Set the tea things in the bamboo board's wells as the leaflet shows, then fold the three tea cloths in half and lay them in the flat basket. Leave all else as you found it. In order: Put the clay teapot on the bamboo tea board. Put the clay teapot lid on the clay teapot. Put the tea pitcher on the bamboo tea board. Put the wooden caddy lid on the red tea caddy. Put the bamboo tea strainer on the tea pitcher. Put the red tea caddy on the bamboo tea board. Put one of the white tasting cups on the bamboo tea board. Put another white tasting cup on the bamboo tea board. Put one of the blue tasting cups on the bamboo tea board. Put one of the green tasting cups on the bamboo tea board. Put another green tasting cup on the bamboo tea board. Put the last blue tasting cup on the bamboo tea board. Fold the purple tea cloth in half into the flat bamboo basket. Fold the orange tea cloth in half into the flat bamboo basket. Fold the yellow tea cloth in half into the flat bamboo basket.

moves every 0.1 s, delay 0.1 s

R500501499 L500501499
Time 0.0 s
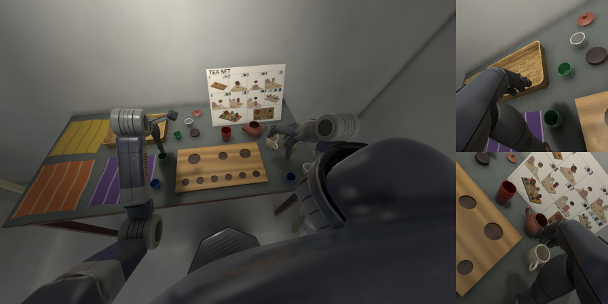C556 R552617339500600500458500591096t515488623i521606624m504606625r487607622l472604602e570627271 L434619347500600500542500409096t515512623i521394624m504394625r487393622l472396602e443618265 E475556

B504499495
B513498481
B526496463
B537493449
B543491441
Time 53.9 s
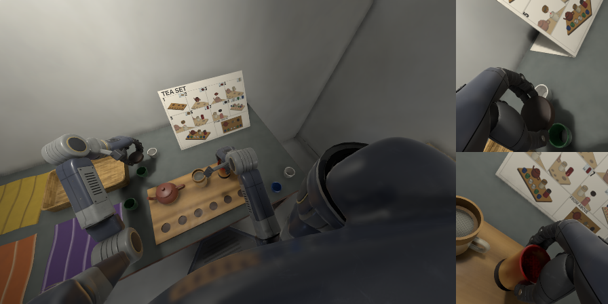C556 R499646332500600500458500591049t515512624i524576626m506576626r490542556l478542551e536626243 L408631335500600500483500402048t516485624i524422625m507422625r490457556l478458551e430622253 E475556

R499506499
R500505499
R501505499
R501505499
R500505499
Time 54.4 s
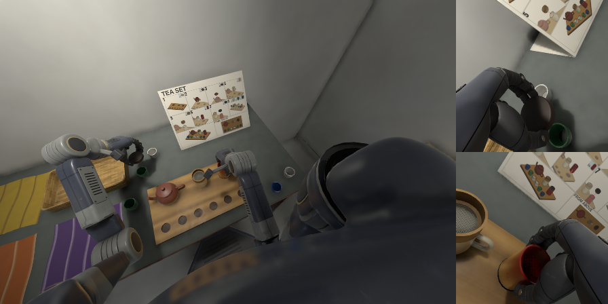C556 R499649332500600500459500591049t515512624i524576626m506576626r490542556l478542551e535625241 L408631335500600500483500402048t516485624i524422625m507422625r490457556l478458551e430622253 E475556

R500505500t500519497i500491498r500501500
R501504500
R501503499
hold
hold
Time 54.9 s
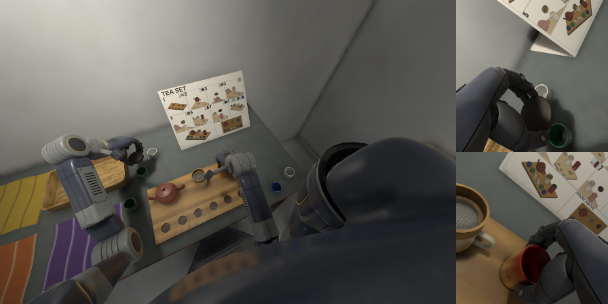C556 R499650332499600500458499591049t514512624i524576625m507576625r490543556l478542551e535625240 L408631335500600500483500402048t516485624i524422625m507422625r490457556l478458551e430622253 E475556

Rt500509500i499496500m500495499
Rt500501500i500500501m500499500
Rt500499500i500502500m500502500
Rt500498500i500503500m500503500
Rt500497500i500504500m500504500
Rt500493500i500509500m500510500r500499502l500499501
Rt501489500i500514500m500515500r500500504l501497503
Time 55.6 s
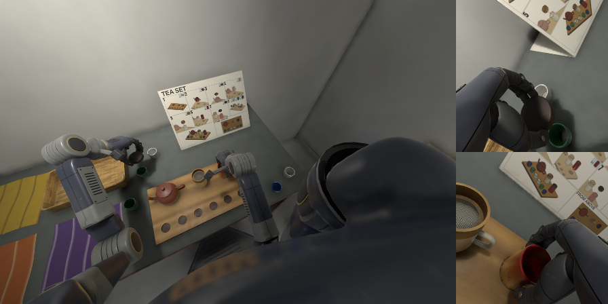C556 R499651332500600500458500591060t514507624i524582626m507582626r490543556l478542551e535625240 L408631335500600500483500402048t516485624i524422625m507422625r490457556l478458551e430622253 E475556

Rt501493500r500499504l501498506
Rr500497504l501498505
Ri499502500r500498504l500500502
Rr500499504l500500502
Rr500501503
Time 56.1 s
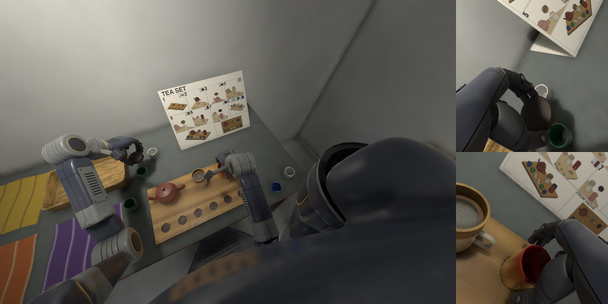C556 R499651332500600500458500591079t515500624i524593626m507594626r490540563l478539556e535625240 L408631335500600500483500402048t516485624i524422625m507422625r490457556l478458551e430622253 E475556

Rr500500502
Rr500500502l501500502
hold
R500499499e499497501 L500498499
R500492499e499491501 L500492499e500491500
R501484499e500484502 L500484500e499483500
R501477500500500500500e501481503 L501477500e499479501
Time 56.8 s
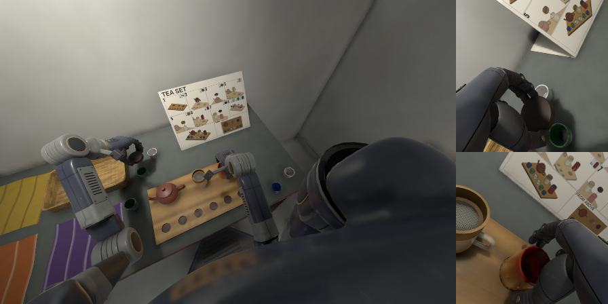C556 R498650332500600500458500591079t515500624i524593626m507594626r490541566l479539559e535624240 L408631335500600500483500402048t516485624i524422625m507422625r490457556l478458551e430620253 E475556

R501475500e501481505 L501474499e499478502
R501478499e500481503 L501477499e499479501
R500482499e500480500 L500481499e500480500
R500486499e498478497 L500486499e501481498
R500493499e498483496 L501493499e502487497
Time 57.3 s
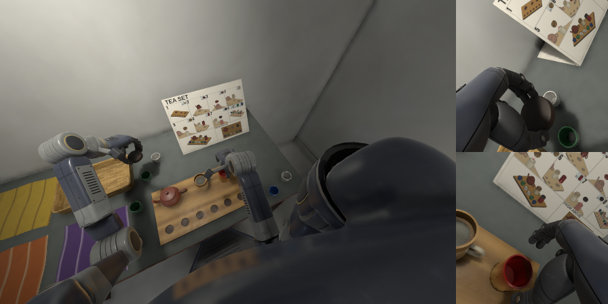C556 R499649332500600500458500591079t515500624i524593626m507594626r490541566l479539559e535624241 L407630335500600500483500402048t516485624i524422625m507422625r490457556l478458551e430620254 E475556

Re499493498
R501501499 Lt499481497
hold
hold
R506500499t500503500m500498500
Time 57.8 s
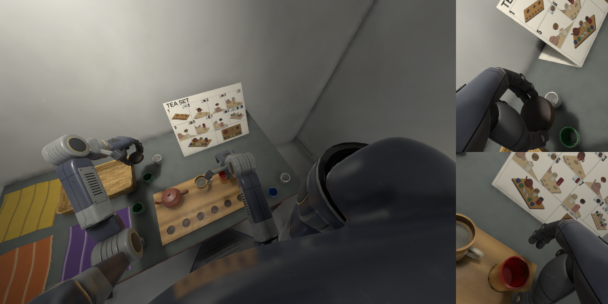C556 R499651332500600500458500591079t515500624i524593626m507594626r490541566l479539559e535625240 L408631335500600500483500402048t514485624i524422625m507422625r490457556l478458551e430622253 E475556

R514500499500499500500m500499500
R523500499t500509501i500497500m500496500r500500498l500500499 Lt502482497
R531501499500498500500t500501500i500501500m499500500r500499500l500500501
R539501499500497500500t500507500i500498500m500496499r500500499l500500499 L506500499
R546501499t500497500m500499500r500500501l500500501e491497499 L513501499
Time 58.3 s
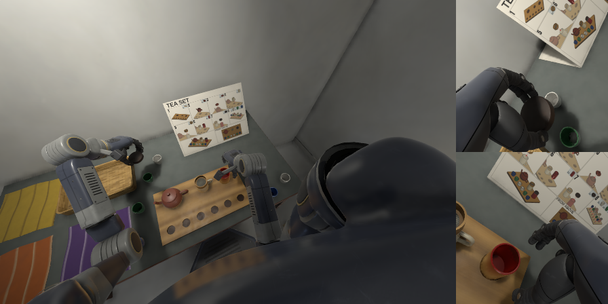C556 R510651332500600500456500590072t515506625i524593626m506591626r490540566l479539559e533623237 L408631335500600500483500401048t515485624i524422625m507422625r490457556l478458551e430622253 E475556

R549501499500498500500t500504500m500497500r500501500l501500500e490499504 L522503499
R550501499500497499500t500496499m500501500r500500501l500500501e494503511 L529504498
R550501499500497499500e498506517 L538505498
R550501499500497500500t500496500e501508522 L544505498
R550501499500497500500e505510526 L547505497
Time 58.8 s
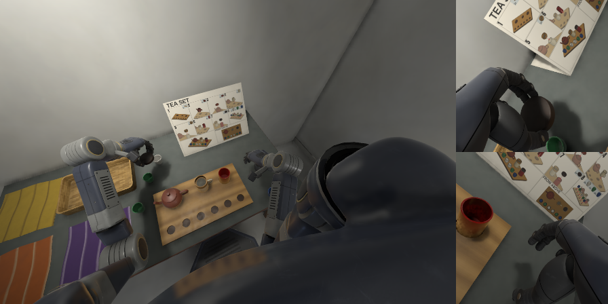C556 R536651332500600500452500588072t515504624i523591626m506590625r490540566l478539560e530625243 L423633335500600500483500402048t515485624i524422625m507422625r490457556l478458551e437625249 E475556

R550501499500497500500e509510529 L548506497
R549501499499497499500 L548506497
R548502499499497499500 L548506498500501499500
R544508499500497500500 L548506498
R537515499500497500500 L548506497
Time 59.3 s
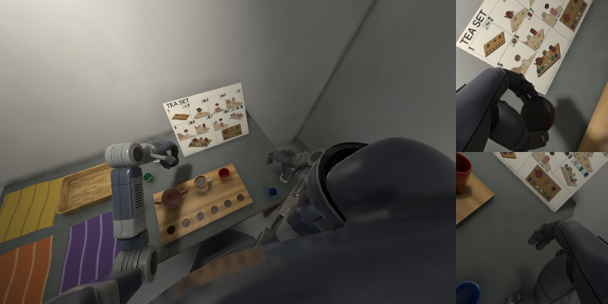C556 R563651332500600500447500585073t515503625i523591626m506590625r490540566l478539560e537630259 L449636334500600500482500402048t515485624i524422625m507422625r490457556l478458551e443628244 E475556

R527521498 L548505497t502481497
R518524498500498499500 L548506497
R510520498500498499500 L547506497
R505513498 L547506498
R502507499 L546506498
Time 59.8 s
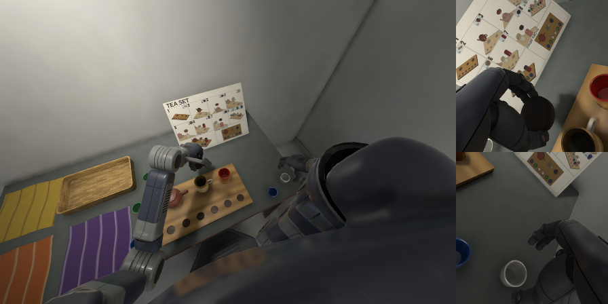C556 R574662331500600500443500582073t515503625i523591626m506590625r490540566l478539560e539631262 L475639333500600500482500402048t515485624i524422625m507422625r490457556l478458551e447628246 E475556

R501503499500500500500 L544506497
L537509497
L528513498
L520517498
L513519498
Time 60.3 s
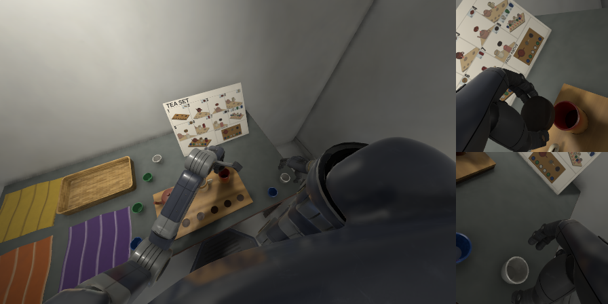C556 R575663331500600500443500582073t515503625i523591626m506590625r490540566l478539560e539631262 L495644332500600500482500402048t515485624i524422625m507422625r490457556l478458551e451627248 E475556

L508517498
L504513498
L501507499
hold
hold
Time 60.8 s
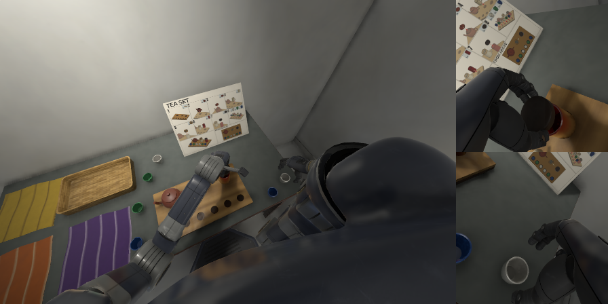C556 R575663331500600500443500582073t515503625i523591626m506590625r490540566l478539560e539631262 L499650332500600500482500402048t515485624i524422625m507422625r490457556l478458551e451627246 E475556

hold
hold
R500506500t500503500i500497500m500497500 L500504499
R500512500 L500508499
R500516500501499500500 L500510499500500501500
R500516500t500503500m500498500r500500499l501500499 L500509499
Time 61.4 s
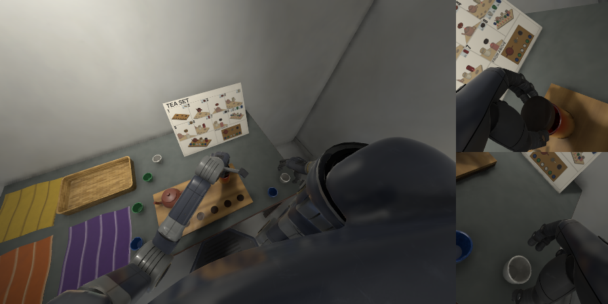C556 R575667331500600500443500582068t515506625i523588626m506588625r490540566l478539560e539630261 L499653332500600500482500402048t515485624i524422625m507422625r490457556l478458551e451628246 E475556

R499515500t500501500i500499500m500499500r500500499l501500500 L500508499
R499514499t500505500m500497500l500500499 L500507499
R500512499t500499500m500501500r500500501l500499500 L500506499
R500510499m500501500l500499500 L500505499
R500506500l500500501 L500505499
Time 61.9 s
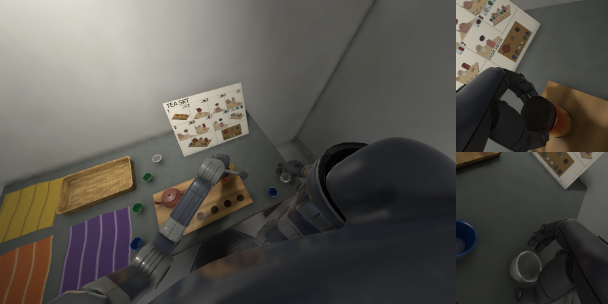C556 R575674331500600500443500582065t515507625i523587626m506587625r490540566l479539559e538630261 L499656331499600500482500402048t515485624i524422625m507422625r490457556l478458551e451628244 E475556

L499506499
L499506499
L500505500
hold
hold
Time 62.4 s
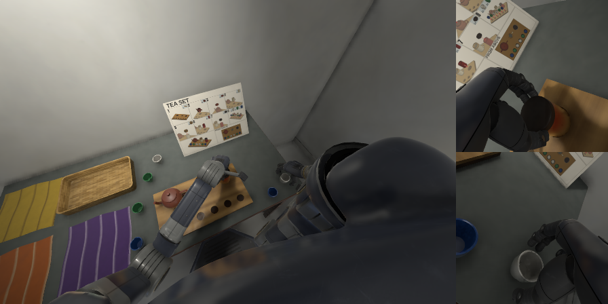C556 R575674332500600500443500582066t515506625i523587626m506587625r490540567l478539560e538630261 L499658332499600500482500402048t515485624i524422625m507422625r490457556l478458551e450628244 E475556

hold
Rt500504500i500497500m500495500 Lt501490499i499505500m500505500
Lt499500500i500501500m500501500
Rt500504500i500497500m500495500 Lt500502500i500499500m500499500
R500501499t500504500i500497500m500495500 Lt500503500i500497500m500497500
Rt500504500i500496500m500495500 Lt500503500i500496500m500496500
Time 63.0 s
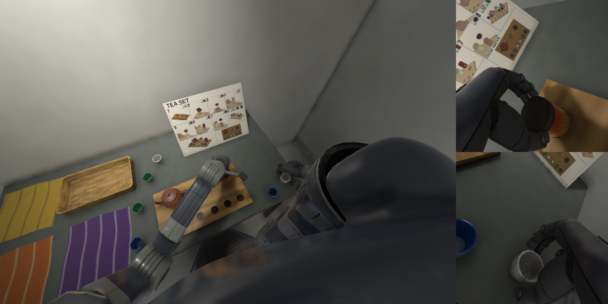C556 R575674332500600500443500582057t515511625i523584626m506581625r490540567l478539560e538630261 L499658332499600500482500402052t515488624i524420626m507421626r490457556l478458551e451628244 E475556

Rt500504500i500496500m500495500 Lt500507500i500492500m500492500r500501502l500501501
Rt500504500i500496500m500495500 Lt500511500i500489500m500488500r500500504l501502505
Rt500504500i500495500m500495500 Lt500509500r500501504l500501503
Rt500504500i500495500m500495500 Lr500503504l501501505
Rt500504500i500494500m500495500 Lr500503504l501501504
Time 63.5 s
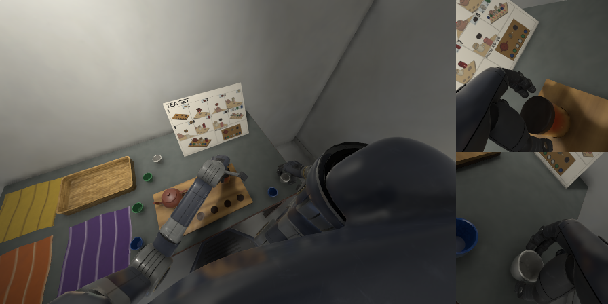C556 R575674332500600500443500582044t515517625i523577626m506574625r490540567l478539560e538630261 L499658332499600500482500402075t515499625i524408626m507408626r490458560l478460555e451628244 E475556

Rt500504500i500494500m500495500 Lr500501504
Rt499500500i500494500m500501500 Lr500499503l500500502
Ri500493500m500501500 Lr500500502
Rt500504499i500498499m500497499r500500499l501500499 Lr500500502l500500501
Rt501511499i500497499m500494499r500500497l501500498
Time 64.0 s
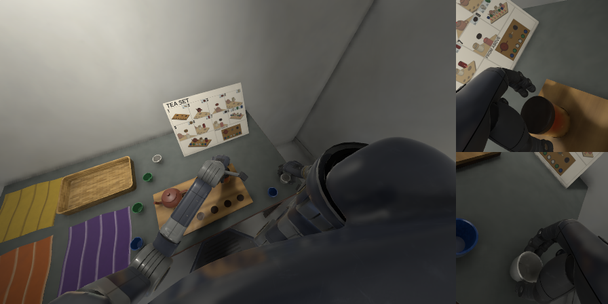C556 R575674332500600500443500582041t515516625i524570626m506572625r490540567l478539560e538630261 L499658332499600500482500402076t515499624i524408626m507408626r490460565l478461559e451628244 E475556

Rl501500497
Rm500496499r500500497
Rt501510498i499495499r500500497l501500497
Rt501511498m500495498r500500497
Rr500500497l501500498
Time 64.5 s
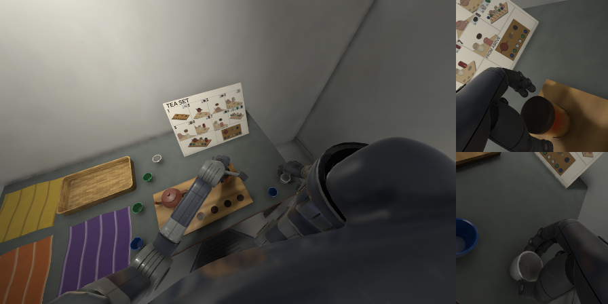C556 R575674332500600500443500582039t515518624i524571626m506571625r490540562l479539556e538630261 L499658332499600500482500402076t515499624i524408626m507408626r490460566l479461559e451628244 E475556

Rr500500497l500500498
Ri499494499l500500498 L499498499
Rr500501497l500500498 L499492499
R500497499 L500484499
R500491499 L500477499
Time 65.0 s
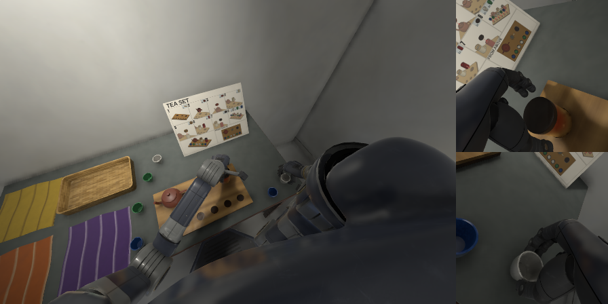C556 R575674331500600500443500582038t515518624i524571626m506571625r490541558l479539553e538630261 L499655332499600500482500402076t515499624i524408626m507408626r490460566l479461559e451628245 E475556

R499490500r499501498l500501499 L500479499
R499495500 L500489499
hold
Rr500502499l500501499e503500497
hold
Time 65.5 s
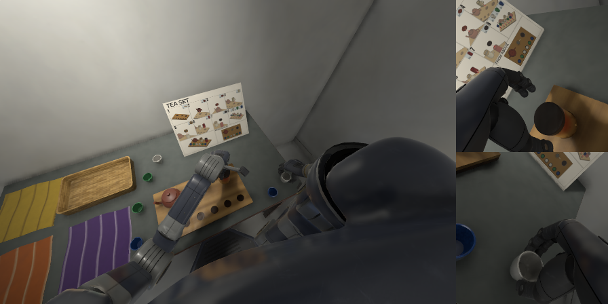C556 R575671331500600500443500582038t515518624i524571626m506571625r490542556l478540551e538630260 L499649331499600500482500402076t515499624i524408626m507408626r490460566l479461559e451627247 E475556

hold
Re504500497
hold
R500500499500500500500e504500496
Re504499496
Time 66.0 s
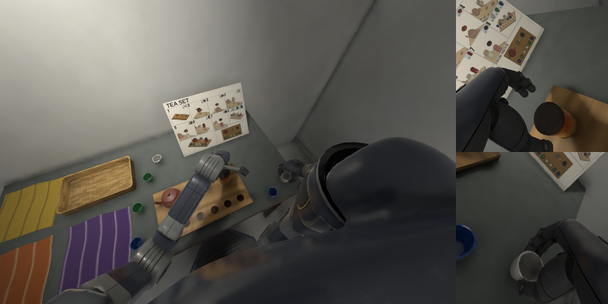C556 R575671331500600500443500582038t515518624i524571626m506571625r490543556l478541551e540630259 L499649331499600500482500402076t515499624i524408626m507408626r490460566l479461559e451627247 E475556

hold
Re504500496
hold
Re506500494 Lt500499500i500501500m500501500
R500492499 L494493501500499500500t500498500
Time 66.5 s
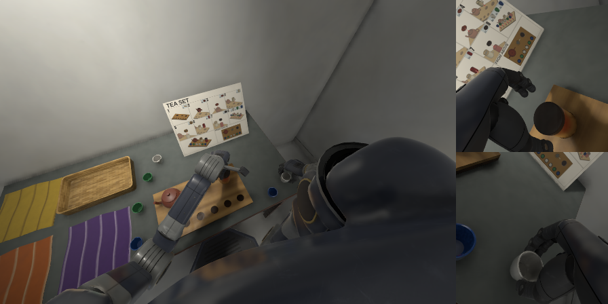C556 R575671331500600500443500582038t515518624i523571626m506571625r490543556l478541551e542630256 L499649331499600500482500402076t515499624i524408626m507408626r490460566l479461559e451627247 E475556

R499479500500500500500 L486482503t500499500i500500499
R494473498 L474483507500498500500t500498500i500501500
R488474495 L462493511500497500500t500492500i500504500m499504499r500500499l500500499
R477482489499499500500 L455500512500496500500t500499500i500502500m500500499r500500501l501500500
R466491484500498500500 L453502512501496500500t500494500i500504500m500503500r500500499l500500499
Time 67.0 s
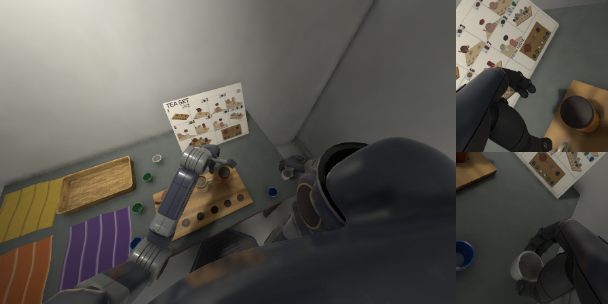C556 R569659329500600500443500582038t515518624i523571626m506571625r490543556l478541551e543629252 L483643336499600500487500401067t515494625i524411625m506411625r490460566l479461559e448627248 E475556

R458497481500497500500t502512498m500494499l500501500 L453503512501497500500t500502500i500499500m500500501r500500501l500500501
R454499480500497501500 L453503512500497500500m500501500
R453501479500497501500 L453503513500496500500
R453501479500497501500 L453503513500496500500
R453501479500497500500 L454503513500496500500
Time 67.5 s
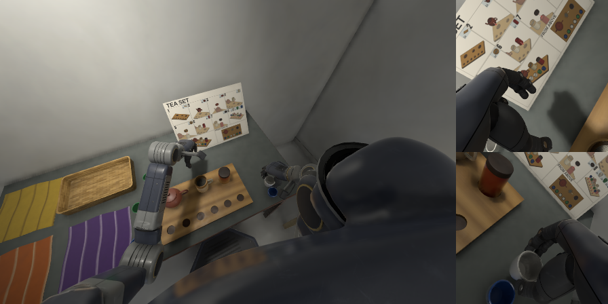C556 R545658319500600499438500579038t516518624i524571626m506571626r490543556l478542551e548619227 L457644343500600500493500400069t515495625i524411625m506411625r490460566l478461560e444627248 E475556

R453501479501497500500 L454502513500496500500
R453501479501497501500 L453502513500496501500
R453500480500497501500 L453503513500497501500
R453500480 L454503513501497500500
R453501479500498500500 L454503513501496500500
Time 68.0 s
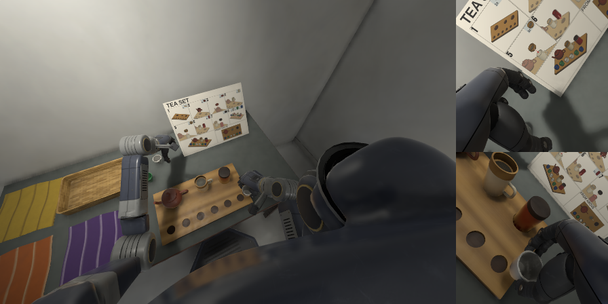C556 R519658308500600500434500576038t516518624i524571626m506571626r490543556l478542551e552608214 L431645351500600500500500400069t515495625i524411625m506411625r490460566l478461560e438624254 E475556

R453501479500497500500e508493495 L457506512500496500500
R453501479500496501500 L459510511500496500500
R456502480500497501500t500512498m500494498e503500501 L467516510500497501500
R461504483500498500500e501504503 L476523508501498501500
R469509486500498500500 L483526506501498500500
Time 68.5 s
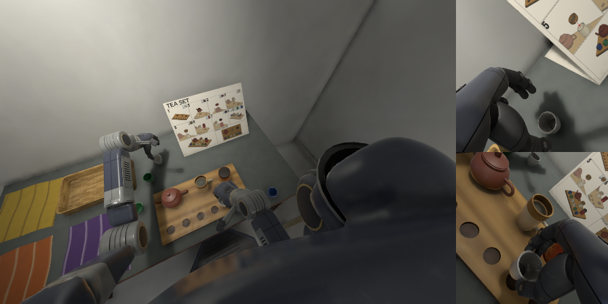C556 R495658297500600500431500572038t516518624i524571626m506571625r490543556l478542551e554607214 L412652357500600500506500400069t515495625i524411625m506411625r490460566l478461560e433620259 E475556

R479515490 L489527504500498500500
R488516494 L493522503500498501500
R494514496 L495516502
R498510497 L498508501
hold
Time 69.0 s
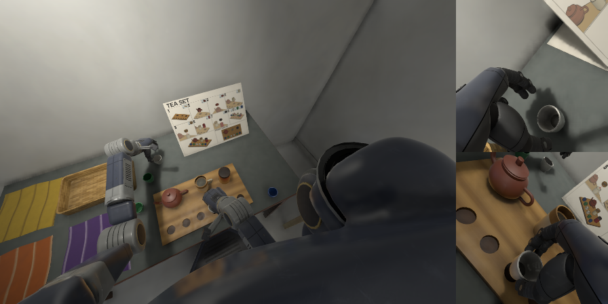C556 R488665294500600499430500571038t516518624i524571626m506571625r490543556l478542551e552608214 L407662359499600500508500400069t515495625i524411625m506411625r490460566l478461560e432619260 E475556

L501501499
R500500500t499513498i499493499
Lt500499500i500502500m500502500
R500503500 L500503500t500497500r500500499l501500499
R501507500501499500500 L500508500t499500500i500501500m500501500
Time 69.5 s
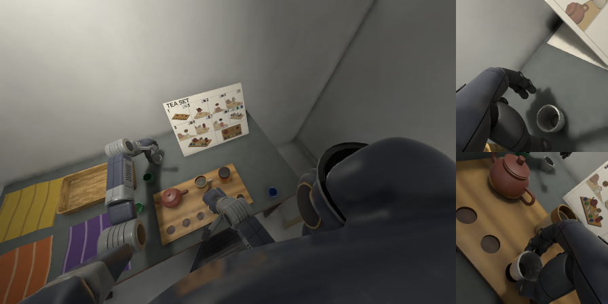C556 R488666294500600499430500571038t515518624i523571626m506571625r490543556l478542551e552608214 L407663359499600500508500400067t515494625i524412625m506412625r490460566l479461560e432619260 E475556

R501508500 L501512500t500497500i500502500m500502500
R501507500 L501514500500500499500t500500499i500501500m500501500
R501507500 L501514499t500496500i500502500m500502500
R500506500 L500512499t499500500i500501500m500500501
R500505500 L501511499t500500501l500500501
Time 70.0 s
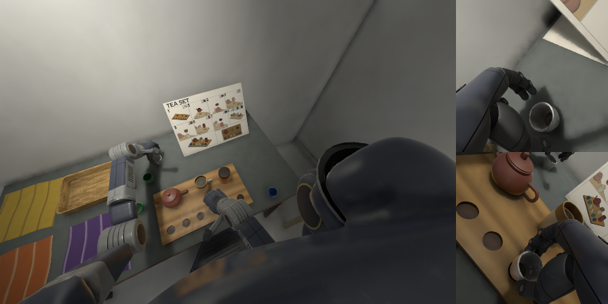C556 R488669294500600500429500571038t515518624i523571626m506571625r490543556l478542551e553609215 L408670359500600500508500400063t515492624i524414625m506414625r490460566l479461559e432619260 E475556

R501505499t502513498m500493498 L501511500t500501500
R501505499 L501511500
R500505499 L500508500m500500499
L500505499
hold
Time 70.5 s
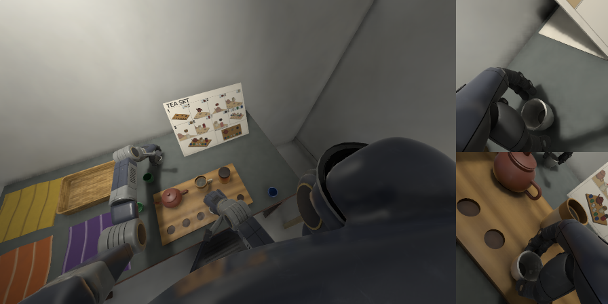C556 R488671294500600500429500571038t516518625i523571626m506571625r490543556l478542551e553609215 L408674359500600500508500400064t515492624i524414625m506414625r490460566l479461560e433619260 E475556

hold
Rt501512498i500494498m500494498 Lt500498500i500502500m500502500
Rt500505499i500497499m500497499 Lt500495500i500505500m500505500
Rt500499500i500501500m500501500 Li500505500
Rt500498500i499502500m500502500 Lt500495500i500505500m500505500
Rt500497500i499503500m500503500 Lt500496500i500505500m500505500
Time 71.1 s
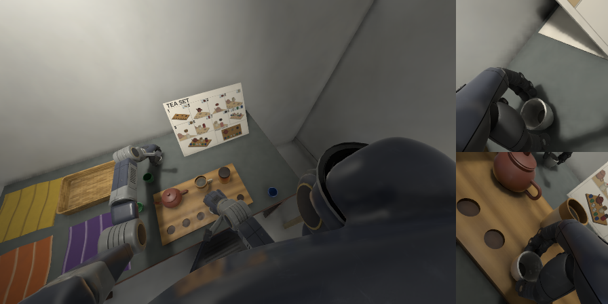C556 R488671294500600500429500571041t516517624i524572626m506572625r490543556l478542551e553609215 L408674359500600500508500400055t515488624i524419625m506418625r490460566l479461560e433619260 E475556

Rt500497500i500504500m500504500 Lt500496500i500505500m500505500
Rt500492500i500511500m500510500r500499502l500499501 Lt500496500i500505500m500505500
Rt500491500i500513500m500512500r500498506l501498505 Lt500496500i500505500m500505500
Rt500494500i500509500r500499504l501499504 Lt500496500i500505500m500505500
Rr500497504l501498504 Lt500496500i500505500m500505500
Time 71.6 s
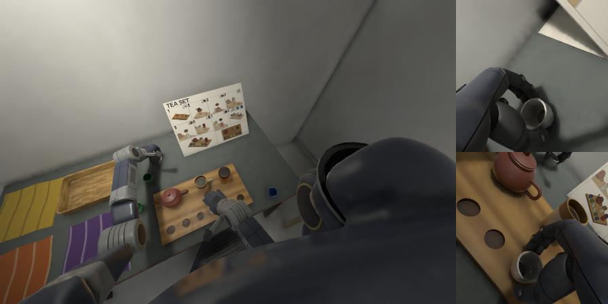C556 R488671294500600500429500571062t515508625i523585626m507584625r490541559l478540554e553609215 L408674359500600500508500400042t515483624i524426625m506426625r490460566l479461560e433619260 E475556

Rr500498504l501498503 Lt500501500i500499500m500505500
Lt500498500i500501500m500501500
Rl500500502 Lt501491499i499504499m500502499r500500499l500500498
Rr500500502 Lt501485498i499507499m500504499r500500497
Rl500500501 Ll501500497
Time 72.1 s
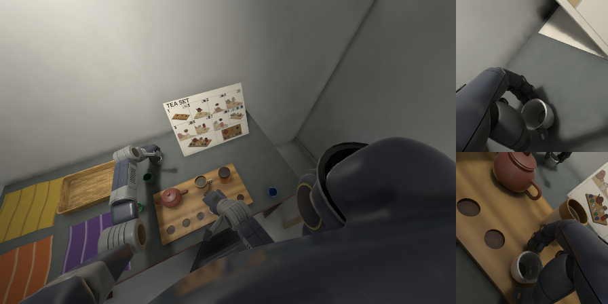C556 R488671294500600500429500571065t515507625i523586626m507586625r490539564l478539558e553609215 L408674359500600500508500400039t515481625i523428625m506428625r490460564l479461558e433619260 E475556

Rr500501501l500500501 Lt501486497i500508498m500506498r500500497
Rr500501501 Lm500507498r500500497l501500497
hold
Li499508499r500500497l500500498
Lt501485497r500500497l500500498
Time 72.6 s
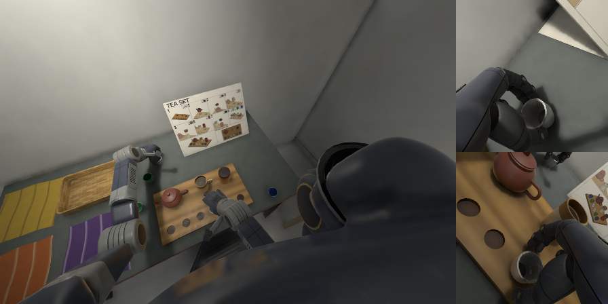C556 R488671294500600500429500571065t515507625i523586626m507586625r490540566l478539559e553609215 L408674359500600500508500400038t515481624i524428625m507429625r490460560l479461555e433619260 E475556

R501497500 L501496499l500500498
R501491500 L501490499r500499498l500499498
R500484499 L501481499l500499498
R500477499 L502473498
R506476501e506500501 L503468497r499499499l500499499
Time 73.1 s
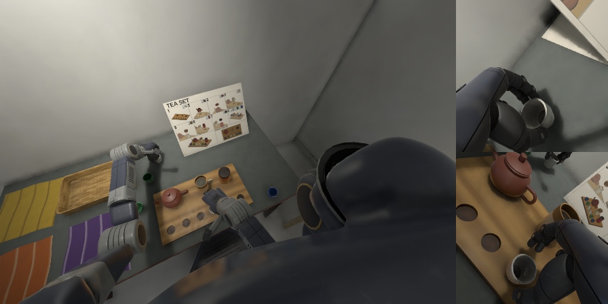C556 R488664294500600500429500571065t515507625i523586626m507586625r490540566l478539559e553608214 L408666359500600500508500400038t515481624i524428626m507429625r491459557l479460552e433619259 E475556

R514478503 L504467495
R526485507 L509468489
R537494509 L515471482r500498499
R544499511 L523476474500500500500
R547500512 L529481467
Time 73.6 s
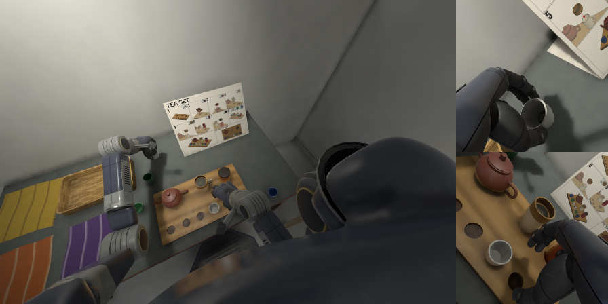C556 R503657299500600500429500571065t515507625i523586626m507586625r490540566l478539559e561606214 L414650351500600501508501400038t515481624i524428626m507429625r490457556l478459551e435623254 E475556

R547500512 L532484463500500500500
R547500512e514494500 L532485463
R548500512e512496501 L532487463
R548500513e512497503 L533490462
R547500512e511499505 L535494462
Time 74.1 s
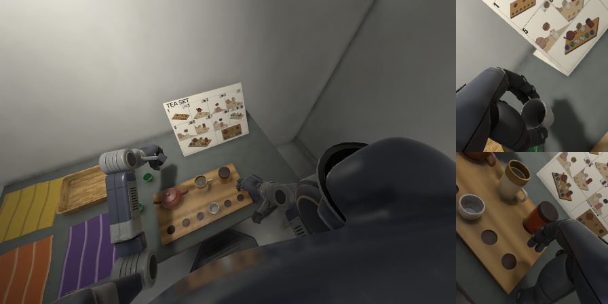C556 R529656306500600500429500571065t515507625i523586626m507586625r490540566l478539559e570603215 L432641331500600501509501400038t515481624i524428626m507429625r490457556l478459551e443629239 E475556

R547500512e509502506 L535497463
R545502512e507504508 L536500463
R542504512 L536502463
R534509509 L536502463
R524515506 L535502463
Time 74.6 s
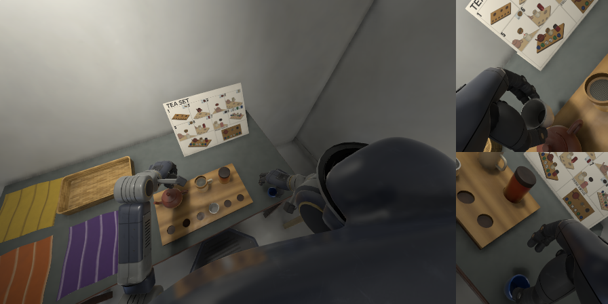C556 R552658312500600500429499571065t515507625i523586626m507586625r490540566l478539559e574606219 L451641311500600501509501400038t515481624i524428626m507429625r490457556l478459551e451631219 E475556

R515517503 L535502463
R508514501 L535503464
R503509500 L532506466
L528511470
R500501500 L521518478
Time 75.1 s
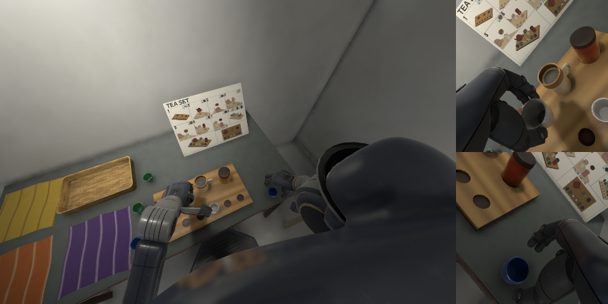C556 R556664313500600500429500571065t515507625i523586626m507586625r490540566l478539559e574607221 L469643292500600501509501400038t515481624i524428626m507429625r490457556l478459551e451627198 E475556

L513524486
L506529492
L503531496
L501531498
L500530499
